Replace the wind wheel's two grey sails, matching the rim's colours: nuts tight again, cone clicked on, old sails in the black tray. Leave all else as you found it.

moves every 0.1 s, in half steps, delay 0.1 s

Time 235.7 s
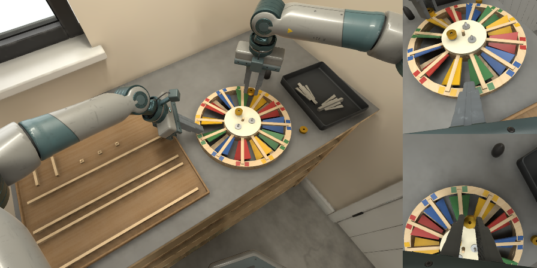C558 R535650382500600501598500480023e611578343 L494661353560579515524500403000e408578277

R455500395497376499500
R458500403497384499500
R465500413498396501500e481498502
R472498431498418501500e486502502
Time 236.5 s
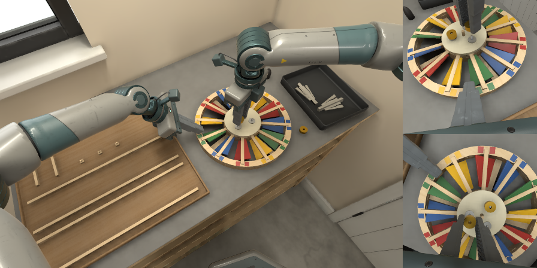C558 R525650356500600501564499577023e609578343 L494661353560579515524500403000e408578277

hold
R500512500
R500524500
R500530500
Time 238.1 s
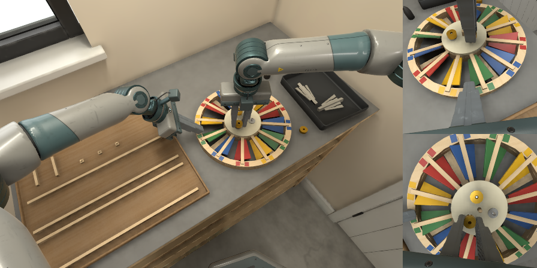C558 R525657356500600500598500481023e608581343 L494661353560579515524500403000e409578277

R501500497500638500500e496496500
R499500498500638500500
R499500498501640502500
R499500498501640502500
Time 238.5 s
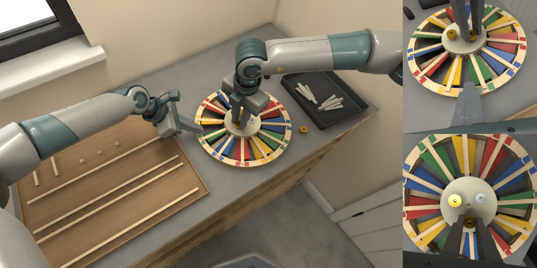C558 R525657356501600500551500414023e608580343 L494661353560579515524500403000e408578277

R499500498501640502500e500498500
R499500498501638502500
R499500498501638502500
R499500498501638502500e496494500
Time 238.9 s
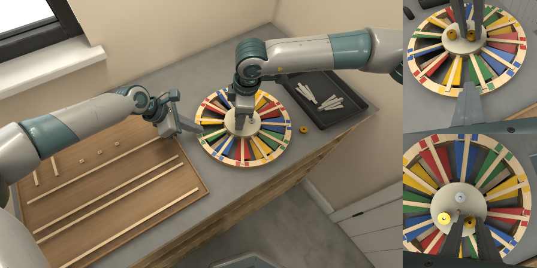C558 R525657356500600500479500402023e608579343 L494661353560579515524500403000e408578277

R499500498501640502500
R499500498500640500500
R499500498500638500500
R499500498500638500500
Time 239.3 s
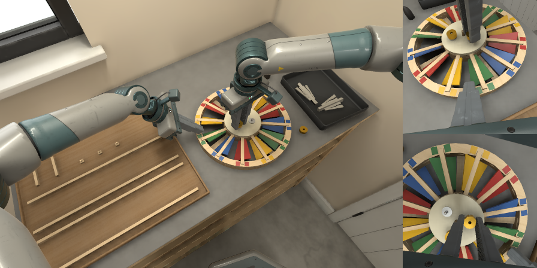C558 R525657356500600500408500460023e608578343 L494661353560579515524500403000e408578277

R499500498500638500500e496492500
R499500498500640500500
R499500498500640500500
R499500498500640500500
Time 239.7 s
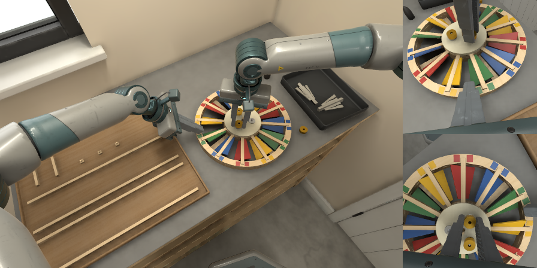C558 R525657356500600500405500533023e608577343 L494661353560579515524500403000e408578277

R499500498500638500500
R499500498500636500500e491490499
R499500498500600500500
R499500498500556500500
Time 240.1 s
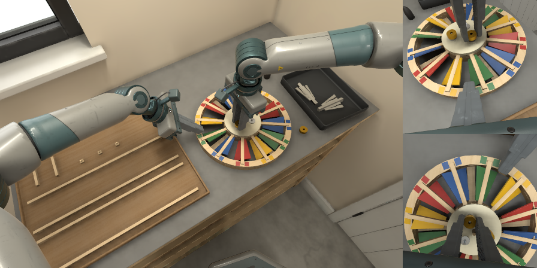C558 R524657356500600500461500592023e607575343 L494661353560579515524500403000e408578277

hold
hold
hold
R499500498500498500510
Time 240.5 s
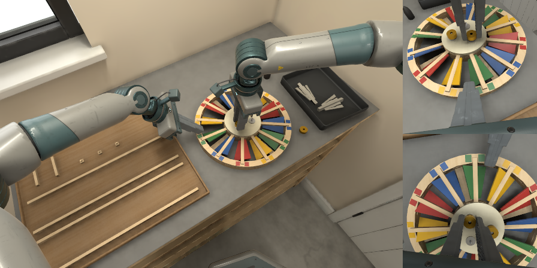C558 R524657356500600500475500597023e607574343 L494661353560579515524500403000e408578277

R499500498500498500509
hold
R502494499
R504488498500496500500
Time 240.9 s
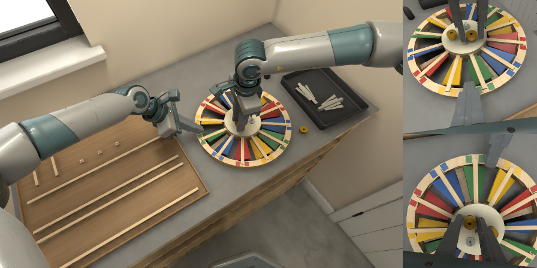C558 R524657356500600500474500597032e607574343 L494661353560579515524500403000e408578277

R502488499500462500500
R502492499500416500500
R502498499500380500500
R502498499500364500500
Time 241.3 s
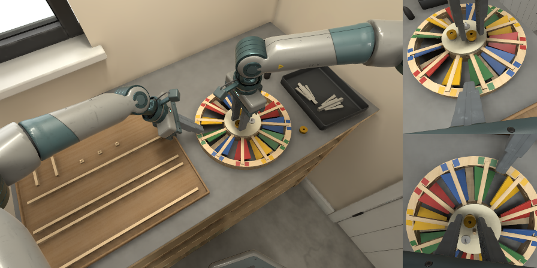C558 R524656356500600500447500585032e607574343 L494661353560579515524500403000e408578277

R502498499500360500500
R502498499500360500500e498508501
R501500497500360500500
R499498498500360500500
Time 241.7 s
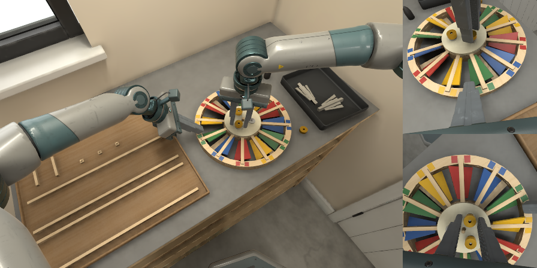C558 R525656356500600500401500516032e608576343 L494661353560579515524500403000e408578277

R499498498500360500500
R500498500500360500500
R502500499500360500500e498506501
R502500499500360500500
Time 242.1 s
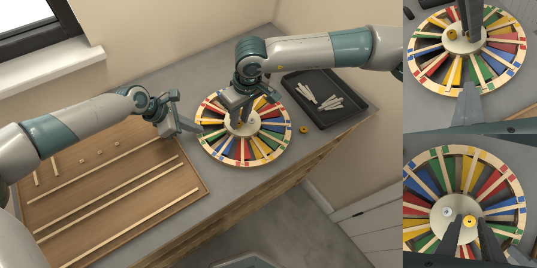C558 R524656356500600500423500436032e608578343 L494661353560579515524500403000e408578277

R501498497500360500500
R501498497500360500500
R502498499500360500500
R500500500500358500500
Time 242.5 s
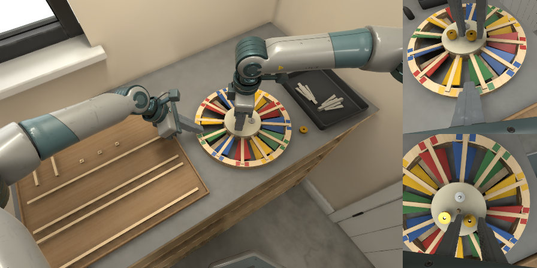C558 R524656356500600500498500400032e608579343 L494661353560579515524500403000e408578277

R501500497500358500500
R501500497500360500500e498508501
R501498497500360500500
R500498500500360500500
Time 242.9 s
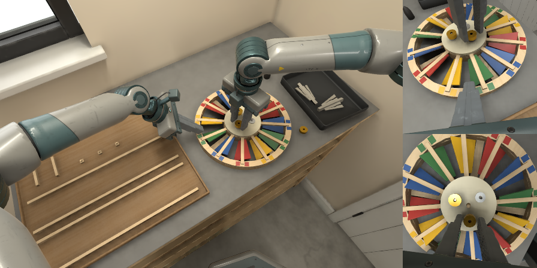C558 R524656356500600501574500433032e608581343 L494661353560579515524500403000e408578277

R500498500499360498500
R500498500499364498500
R501502497500398500500
R501508497500444500500
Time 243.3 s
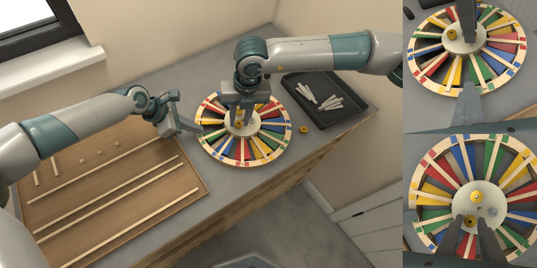C558 R524656356500600500599500511032e608582343 L494661353560579515524500403000e408578277

hold
R502504499500496500468
hold
hold
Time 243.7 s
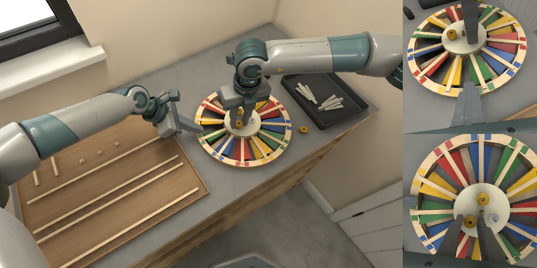C558 R525657356500600500597500526023e609583343 L494661353560579515524500403000e408578277

hold
R499498498500504500500
R499498498500540500500e496492500
R499500498500586500500
R499500498500620500500
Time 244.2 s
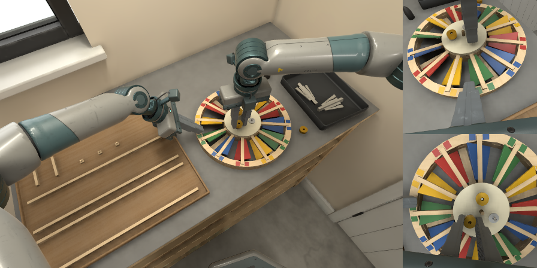C558 R525657356500600500598500520023e608582343 L494661353560579515524500403000e408578277

R499500498500634500500
R499500498500638500500
R499500498500640500500
R499500498500642500500e496492500
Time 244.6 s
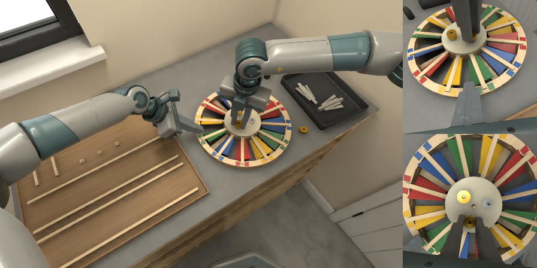C558 R525657356500600500578500437023e608581343 L494661353560579515524500403000e408578277

R499500498500642500500
R499500498500640500500
R499500498500640500500
R499500498500640500500
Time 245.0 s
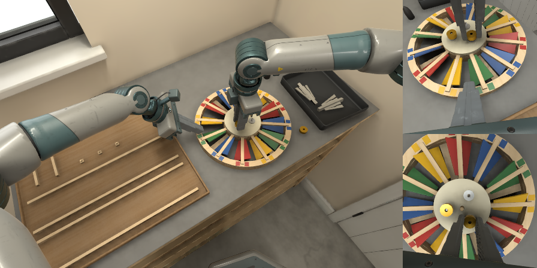C558 R525657356500600500504500400023e608580343 L494661353560579515524500403000e408578277

R499500498500640500500
R499500498500640500500
R499500498500640500500
R499500498502640499500e496492500
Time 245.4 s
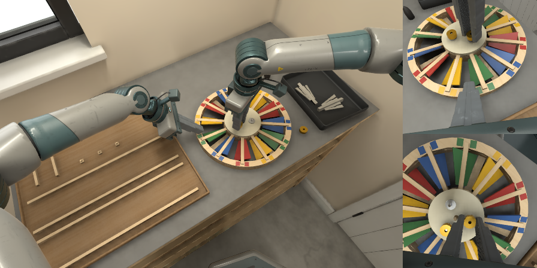C558 R525657356500600500435500424023e608580343 L494661353560579515524500403000e408578277

R499500498502640499500
R499500498500640500500
R499500498500640500500
R499500498500642500500e497490499
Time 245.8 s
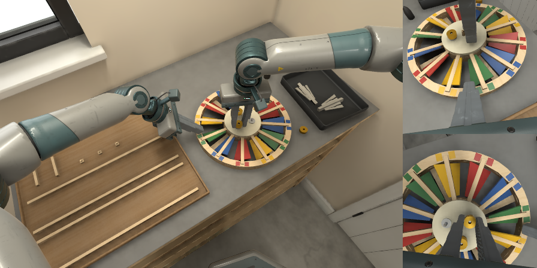C558 R525657356500600500400500500023e608578343 L494661353560579515524500403000e408578277

R499500498500642500500
R499500498500640500500
R499498498500636500500
R499498498500602500500
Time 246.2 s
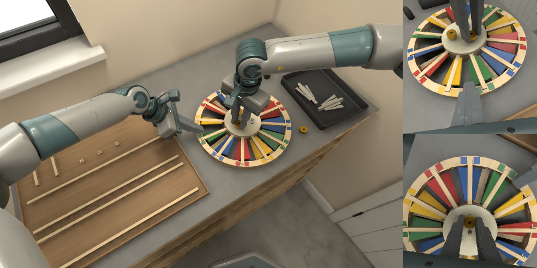C558 R525657356500600500435500576023e608576343 L494661353560579515524500403000e408578277

R499498498500556500500
hold
hold
hold
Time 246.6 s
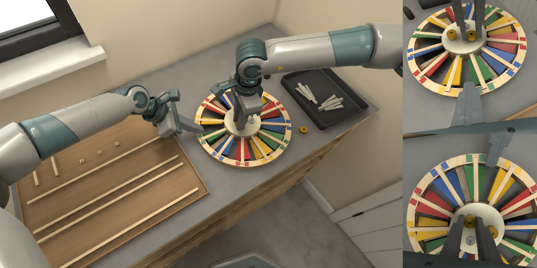C558 R524657356500600500474500597023e608576343 L494661353560579515524500403000e408578277

R499498498500500500510
R499498498500500500509
hold
hold
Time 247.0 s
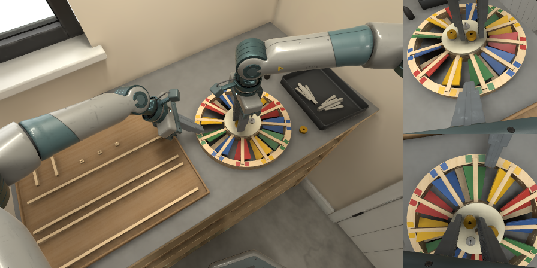C558 R524657356500600500475500597033e607576343 L494661353560579515524500403000e408578277

hold
R502494499
R502490499500496500500
R502490499500460500500
R502492499500414500500
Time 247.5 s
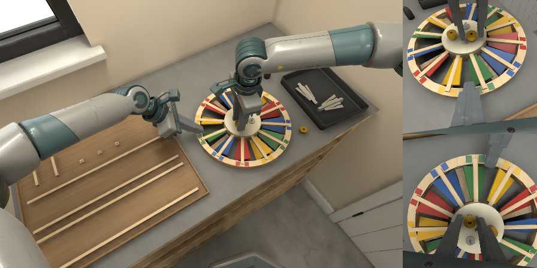C558 R524656356500600500473500596032e607575343 L494661353560579515524500403000e408578277

R502496499500380500500
R502498499500366500500e496510502
R501500497500362500500
R501500497500360500500
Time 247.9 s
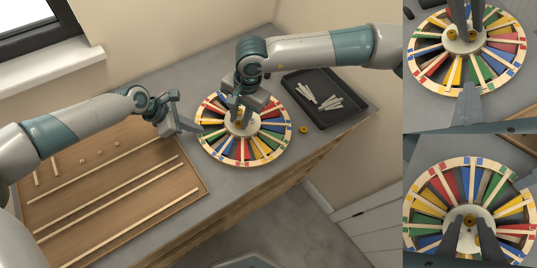C558 R524656356500600500417500556032e608576343 L494661353560579515524500403000e408578277

R501500497500358500500
R502498499500358500500e498508501
R500498500501360502500
R500498500501360502500
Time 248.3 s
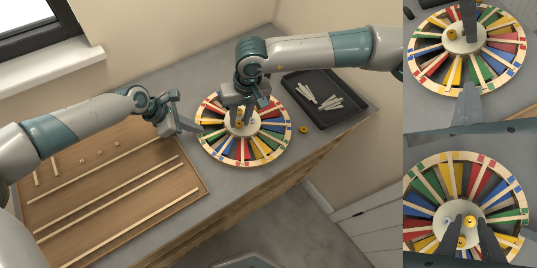C558 R524656356500600500407500463032e608578343 L494661353560579515524500403000e408578277

R499500498500360500500
R501498497500360500500
R501498497500360500500e498508501
R502498499500360500500
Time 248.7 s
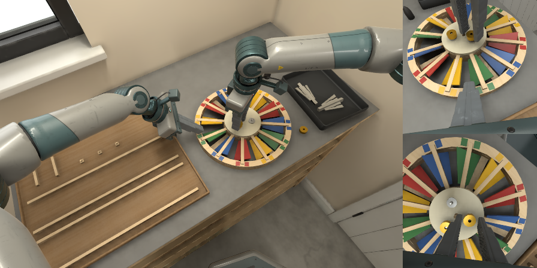C558 R524656356500600500457500410032e608579343 L494661353560579515524500403000e408578277

R502500499500360500500
R501500497500360500500
R501498497500360500500e498508501
R499498498500360500500
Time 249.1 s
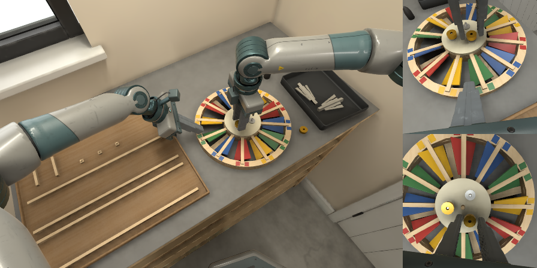C558 R524656356500600500540500408032e608581343 L494661353560579515524500403000e408578277

R500498500500360500500
R500500500500360500500
R502500499500360500500e494502501
R502500499500362500500
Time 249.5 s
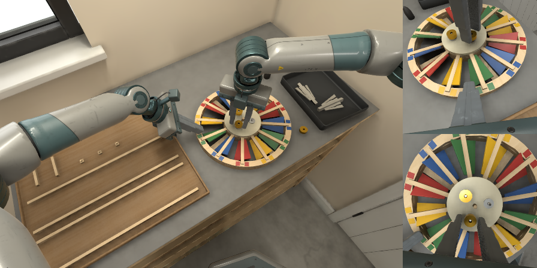C558 R524656356500600500595500470032e608582343 L494661353560579515524500403000e408578277

R501502497500398500500
R501508497500444500500
hold
R502504499500496500468
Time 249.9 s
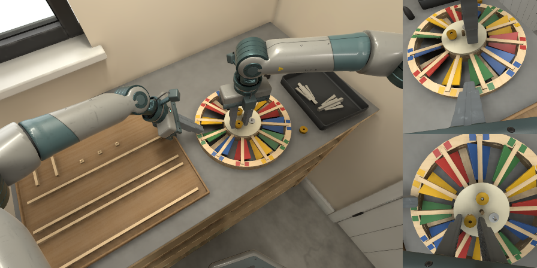C558 R524657356500600500597500525032e608582343 L494661353560579515524500403000e408578277

hold
hold
hold
R499500498500504500500
R499500498500538500500
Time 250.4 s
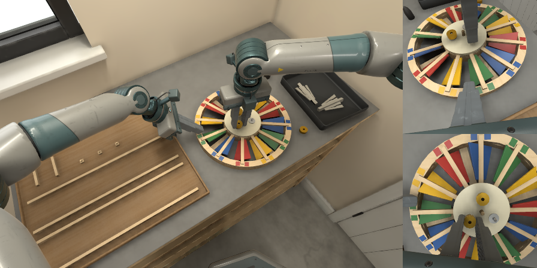C558 R525657356500600500597500526023e609583343 L494661353560579515524500403000e408578277

R499500498500584500500
R499500498500622500500
R500500500500636500500
R500500500500640500500e494498501
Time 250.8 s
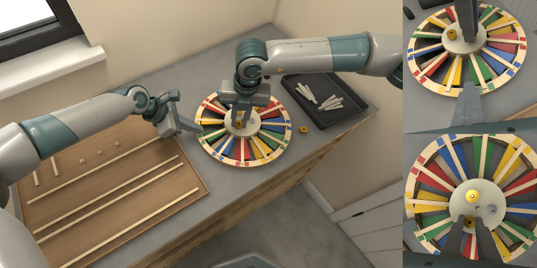C558 R525657356500600500597500475023e608583343 L494661353560579515524500403000e408578277

R500500500500640500500
R500500500500640500500
R500500500500640500500
R499500498500640500500e494496501
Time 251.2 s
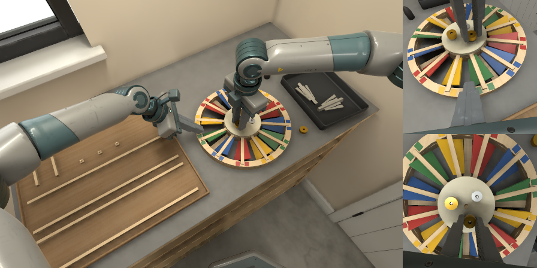C558 R524657356500600500545500411023e608582343 L494661353560579515524500403000e408578277

R499500498500640500500
R499500498500640500500
R501500497500640500500
R501500497500640500500e496494500
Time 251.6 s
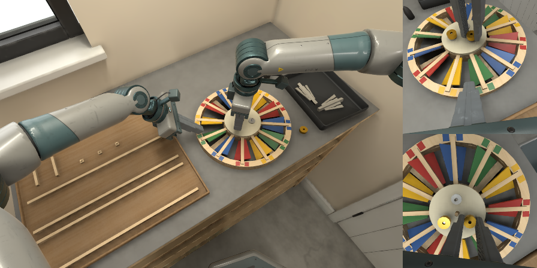C558 R524657356500600500462500408023e608581343 L494661353560579515524500403000e408578277

R501500497500642500500
R499500498500642500500
R499500498500640500500
R499500498500640500500
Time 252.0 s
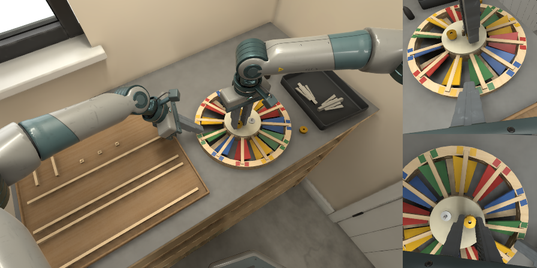C558 R525657356500600500402500479023e608579343 L494661353560579515524500403000e408578277

R499500498500640500500e496492500
R499500498500640500500
R499500498500640500500
R499500498500640500500
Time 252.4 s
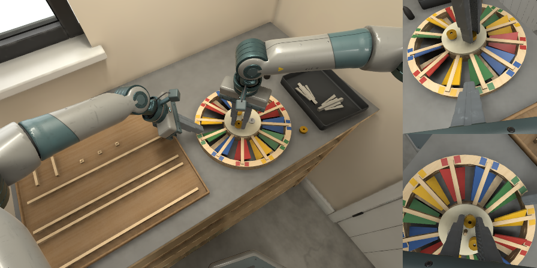C558 R525657356500600500414500551023e608578343 L494661353560579515524500403000e408578277

R499500498500638500500
R499500498500602500500
R499500498500556500500
hold
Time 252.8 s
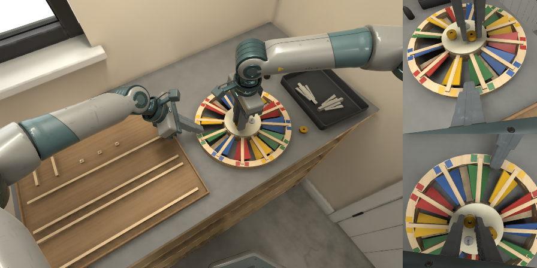C558 R525657356500600500470500596023e608577343 L494661353560579515524500403000e408578277

hold
hold
R499500498500500500510
R499500498500500500509
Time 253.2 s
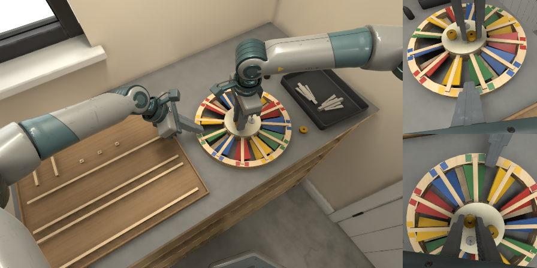C558 R525657356500600500475500597024e608577343 L494661353560579515524500403000e408578277

hold
R502492499
R502486499500496500500
R502486499500460500500
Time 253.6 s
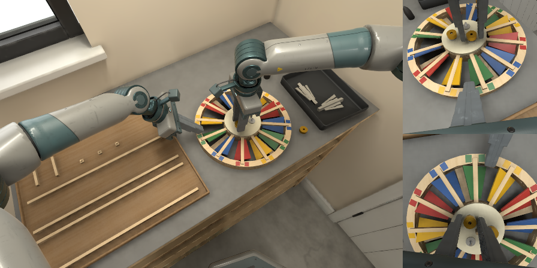C558 R524657356500600500475500597032e607577343 L494661353560579515524500403000e408578277

R502492499500414500500e500500500
R502498499500378500500e498506501
R502498499500364500500
R501498497500362500500
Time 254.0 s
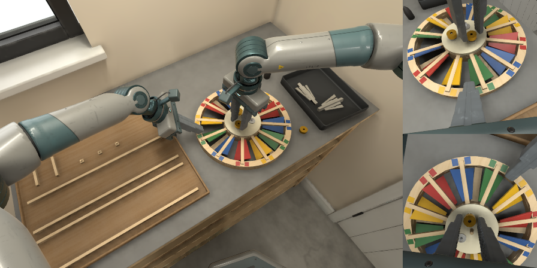C558 R524656356500600500430500572032e608577343 L494661353560579515524500403000e408578277

R501498497500360500500
R501500497500360500500
R500500500500360500500
R500498500500360500500e498508501
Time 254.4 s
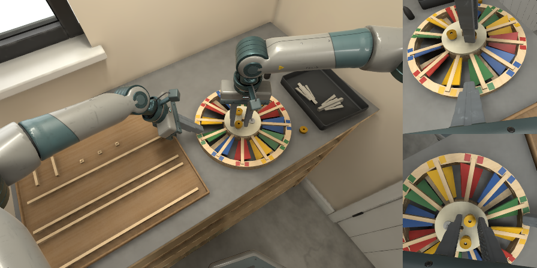C558 R525656356500600500400500495032e608579343 L494661353560579515524500403000e408578277

R500498500500360500500
R501498497500360500500
R501500497500360500500
R501500497500360500500e500504500
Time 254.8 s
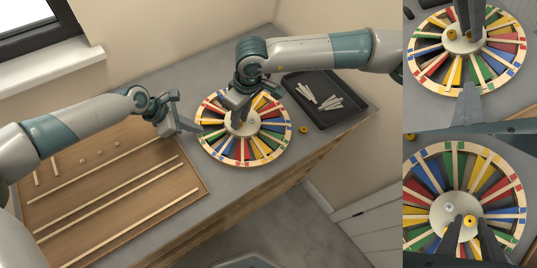C558 R524656356500600500438500421032e608580343 L494661353560579515524500403000e408578277

R502498499500360500500
R500498500500360500500
R502498499500360500500
R501498497500360500500
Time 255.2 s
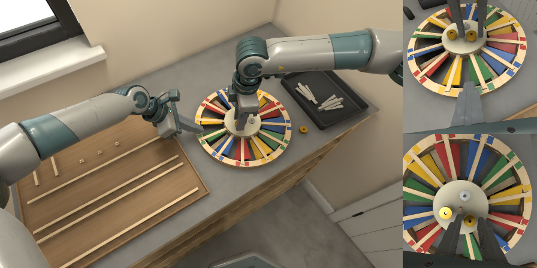C558 R524656356500600500519500402032e608580343 L494661353560579515524500403000e408578277

R501498497500358500500
R499500498500358500500e494502501
R500500500500360500500
R500498500500360500500
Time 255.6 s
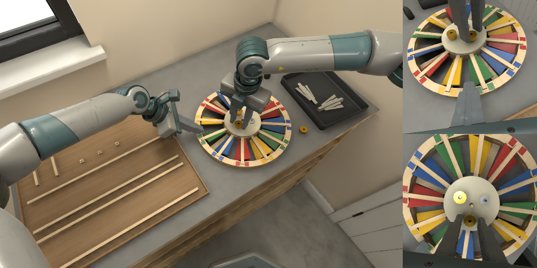C558 R524656356500600500587500451032e609582343 L494661353560579515524500403000e408578277

R502498499500364500500
R502504499500398500500
R501510497500444500500
R501510497
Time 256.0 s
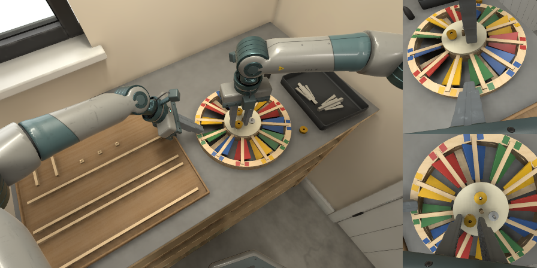C558 R524656356500600500598500522032e609583343 L494661353560579515524500403000e408578277

R501504497502496499468
hold
hold
hold
